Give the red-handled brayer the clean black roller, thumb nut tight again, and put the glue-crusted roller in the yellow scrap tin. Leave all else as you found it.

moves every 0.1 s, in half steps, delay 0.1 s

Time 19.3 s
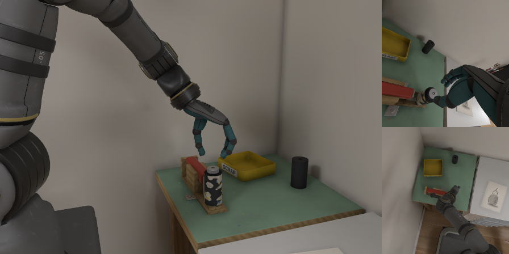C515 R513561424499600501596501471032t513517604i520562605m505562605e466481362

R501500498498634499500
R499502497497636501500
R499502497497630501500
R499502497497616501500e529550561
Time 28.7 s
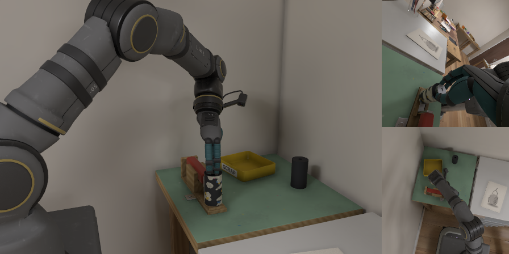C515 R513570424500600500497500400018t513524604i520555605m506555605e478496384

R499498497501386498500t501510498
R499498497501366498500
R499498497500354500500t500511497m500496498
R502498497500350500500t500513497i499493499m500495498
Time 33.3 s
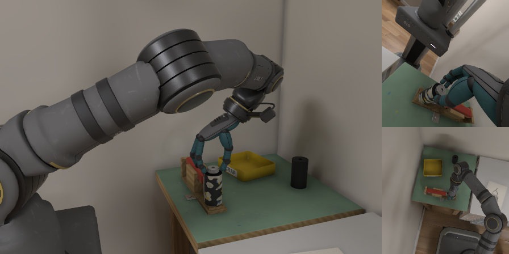C515 R513569423501600499401501511029t513519605i520560606m505560605e499509356

R499498497502650501500
R499498497502652501500
R499500497502652501500
R501500498502652501500
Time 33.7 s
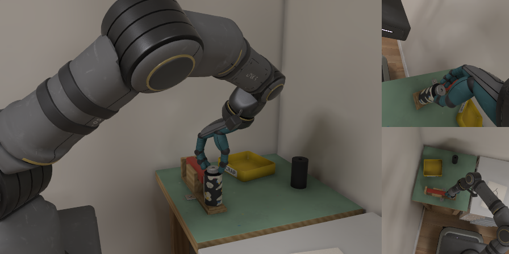C515 R513569424501600499432501573029t513518605i520560606m506560605e492499344

R501500498502652501500
R501502498502650501500
R502504497500636500500
R502504497501606498500
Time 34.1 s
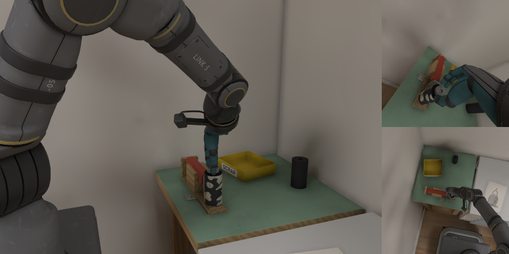C515 R513569424499600499518501598029t513518605i520560606m506560605e467480346

R502500497501580498500
R502498497501562498500
R502498497500556500500
R500498500500554500500
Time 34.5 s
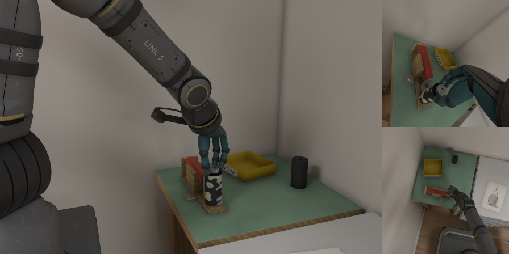C515 R513570423499600500557501582029t513518605i520560606m506560605e456477355

R500496500500556500500
R500496500501558498500
R503496499501558498500
R504496500501558498500
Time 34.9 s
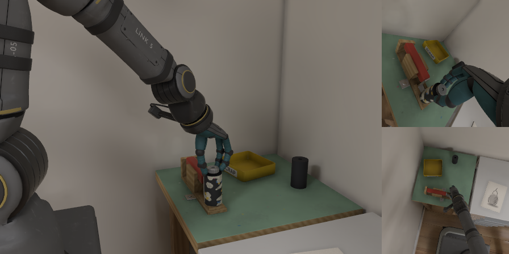C515 R512570423499600499581501558029t513518605i520560606m506561605e451476359

R504496500501560498500
R504498500501582498500
R503498499501610498500
R503498499499634497500
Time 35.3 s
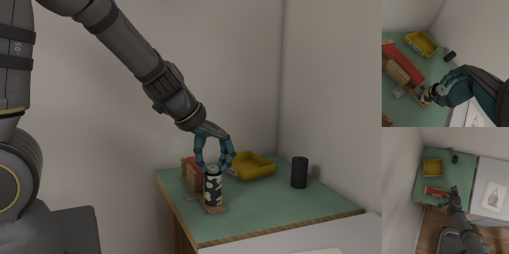C515 R513569423499600500597501525029t513518605i520560606m506561605e454477362

R503498499499646497500
R500498500498650499500
R498500499500650500500
R498502499499652502500
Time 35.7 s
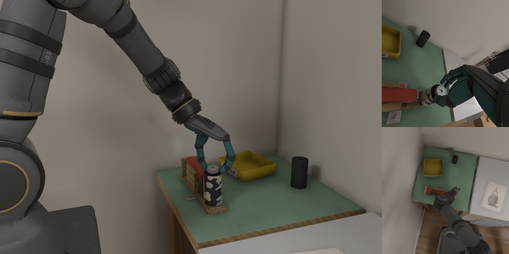C515 R513569423500600501591500458029t513518605i520560606m506561605e462481370

R498502499499650502500
R499502497499642502500e563570558
R499500497499626502500
R499500497499592502500
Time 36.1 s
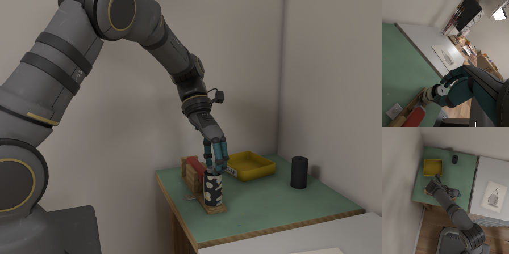C515 R513569424500600501522501402029t513518605i520560606m506561605e475493383

hold
hold
hold
hold
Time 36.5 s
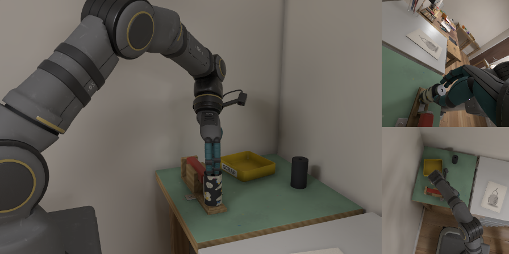C515 R513569423500600500491500400029t513518605i520560606m506561605e477496385

R501500498500500500500t500502500i500499500m500498500
R499500497t500503500i500496500m500497500
Rt500506500i500494500m500495500
Ri500494500m500495500
Rt500502500i500494500m500495500
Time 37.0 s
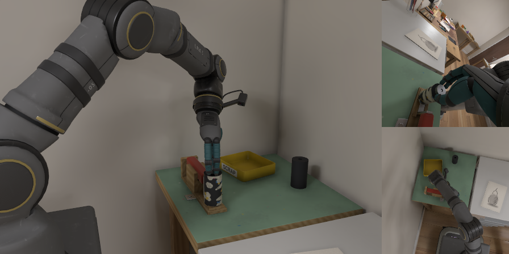C515 R513569423500600500491500400021t513522605i520555606m506556605e477496385

R501500498t500499500i500499500m500494500
Rt500506499i499497499m500498499
Rt501512497i499495498m500497498
hold
R501500498500494500500
R501498498500466500500t500510497
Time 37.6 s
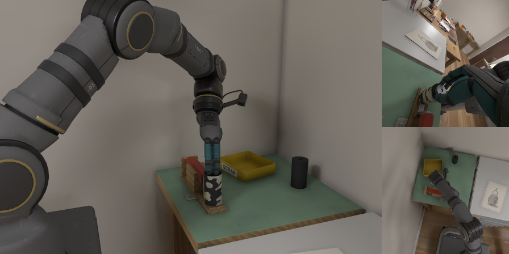C515 R513569423500600500491500400018t513523605i520554605m506555605e477496385

R501498498500430500500m500496498
R499498497500394500500i499494498
R499498497500370500500t500510497
R499498497500356500500t500512497m499495498e443434436
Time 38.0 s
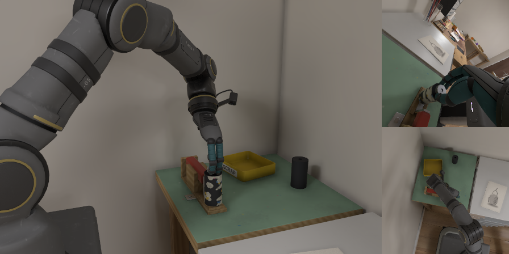C515 R513569423500600500528500404018t513523604i520554605m506554605e472490381

R499498497500352500500t500513496i499493498
R499498497500350500500t500514496
R499498497500350500500
R499498497500350500500
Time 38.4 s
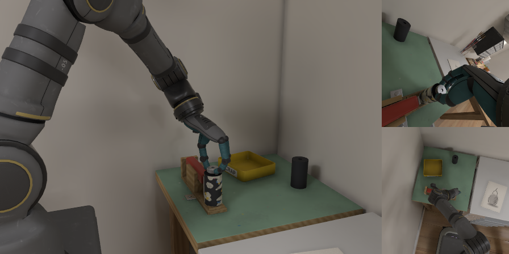C515 R513569423499600500589501454018t513524604i520554605m505554605e461480369

R499498497501354498500
R502498497501378498500
R502498497501406498500
R501500498502430501500
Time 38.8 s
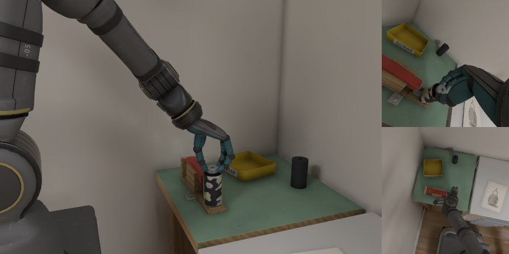C515 R513569423500600499596500529018t513524604i520554605m505554605e452476361

R501500498502440501500
R503498499502444501500
R504498498502444501500
R505500499500446500500
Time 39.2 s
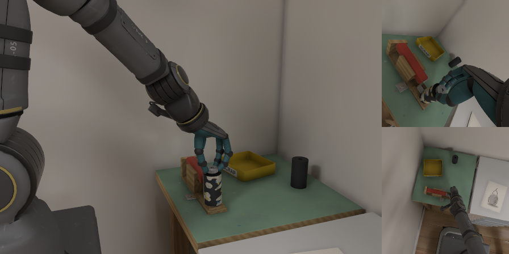C515 R512569423499600500581501559017t512524604i521554605m505555605e451476359

R505500499501448498500
R505500499501448498500
R503498499501448498500e537506473
R503498499502446501500
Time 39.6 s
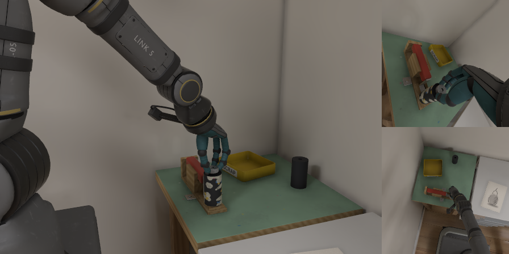C515 R513569423500600499561500579017t513524604i521554605m505555605e454476356

R502498501502424501500
R502498501502394501500
R502496501502368501500
R503496499502354501500
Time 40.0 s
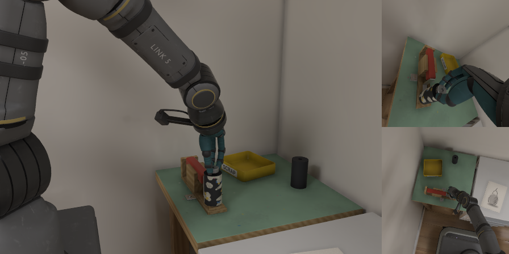C515 R513569423500600499521501598017t512524604i520554605m505555605e468481348

R504498498502350501500
R502500497500350500500
R502502497500350500500
R501502498498350499500
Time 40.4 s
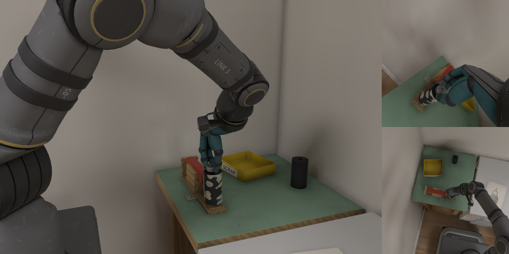C515 R513569424500600501443500582017t512524604i520554605m505555605e488495347

R501502498498350499500
R501502498498350499500t502512497i498492498
R501500498498358499500
R501498498497372501500t501511497i499493498
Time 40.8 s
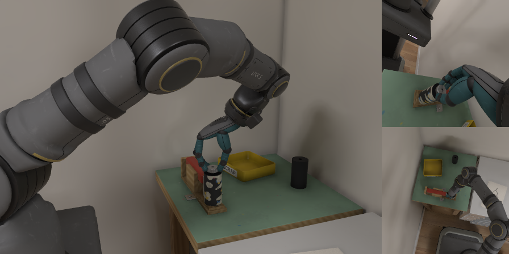C515 R513569423500600501401500514018t513524604i520554605m505555605e498507360

R500498500497408501500t500505499i500497499m500498499
Rt499500500i501500500m500501500
R498498499498478499500t499499500i500501500m500502500
Rt500499500i500502500m500502500
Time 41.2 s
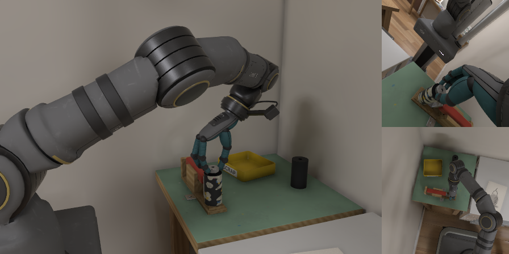C515 R513569423499600500406499466020t513522604i521555606m505555605e498511369

Rt500498500i500503500m500503500
Rt500497500i500504500m500503500
Ri500503500
hold
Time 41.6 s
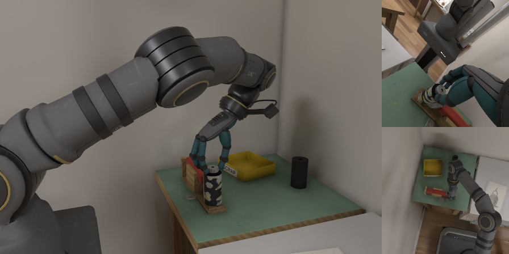C515 R513569423500600500407500464026t513520604i521558606m505559605e498511369

Ri500502500
R501500498500502500500
R501500498500528500500m501501500
R501500498500562500500i499500500
R502498497500600500500
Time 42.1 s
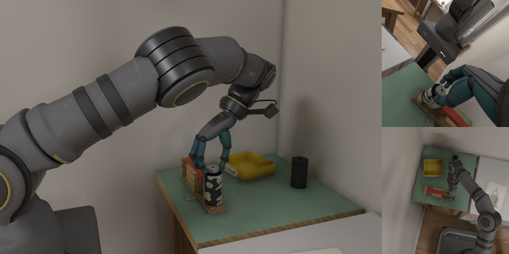C515 R513569423500600500405500470028t513519604i521560606m505560605e498510367

R502498497500626500500
R501498498500642500500
R501498498500650500500
R499498497502652501500
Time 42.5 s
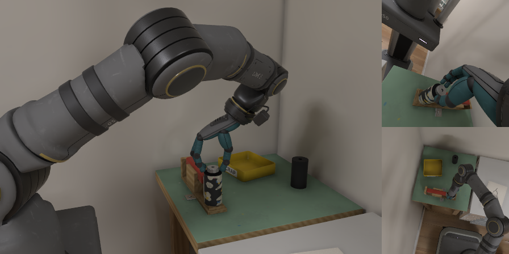C515 R513569423501600500407501536029t513519604i520560606m506560605e494501353

R501498498502652501500
R501500498502652501500
R501500498502652501500
R502502497500652500500
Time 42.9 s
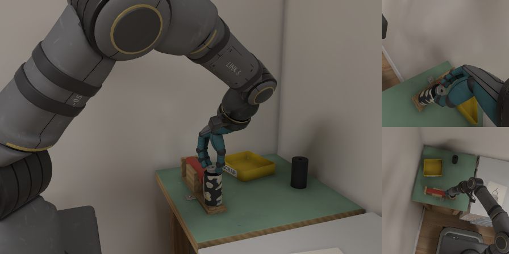C515 R513569424500600500463500593029t513519604i520560606m506560605e479487345

R500502496500650500500
R503504495500626500500
R503502495501596498500
R502500497501570498500
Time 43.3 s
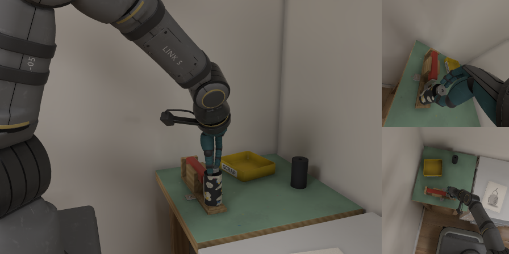C515 R512569423499600499532501595029t513519604i520560606m506560605e463478351

R501498498501556498500
R500498500500552500500
R500496500500550500500
R500498500500552500500
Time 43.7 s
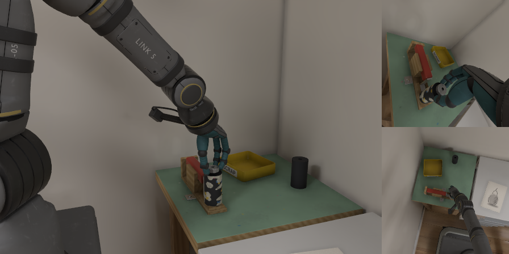C515 R513569423499600500566501575029t513519604i520560606m506560605e452476358

R503498499500554500500
R503498499501556498500
R505496499501556498500
R504496500501556498500
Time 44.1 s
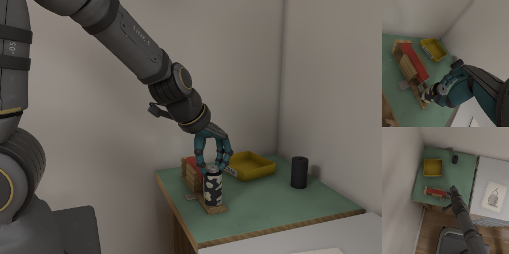C515 R512570423499600500585501553029t513519604i520560606m506560605e450476359

R504496500501572498500
R503498499499600497500
R503498499499626497500
R503498499499644497500
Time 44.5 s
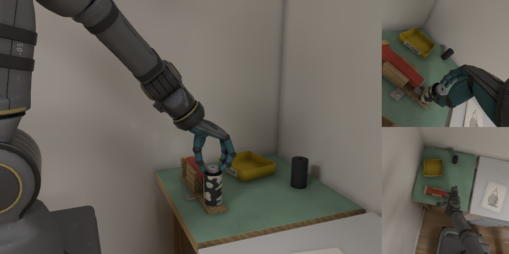C515 R513569423499600500599501513029t513519604i520560606m506560605e455477363

R503498499500650500500
R500500500500652500500
R498502499499652502500
R497502498497650501500
